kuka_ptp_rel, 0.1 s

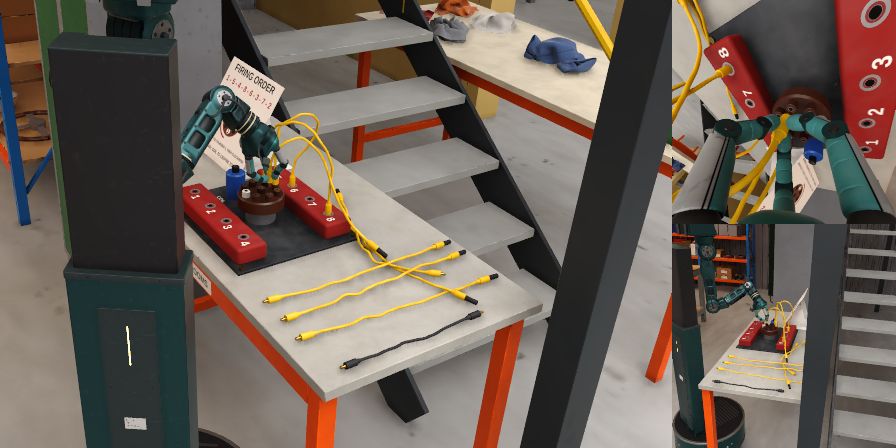R joints 28 -4 128 -41 -90 -110, 348 -233 1030, 29 -21 -93, 25 96 -13, 10, tips 0 -14 150, 11 6 151, -12 7 151. Torso joints 827. Base. Camera -1489 -390 1952, 87 -1 -50, 2 -100 6

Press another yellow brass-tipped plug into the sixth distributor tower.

PTP_REL {A1 0.05, A2 0.46, A3 -1.91, A4 0.70, A5 3.37, A6 -0.95}
GRIP(14.5)
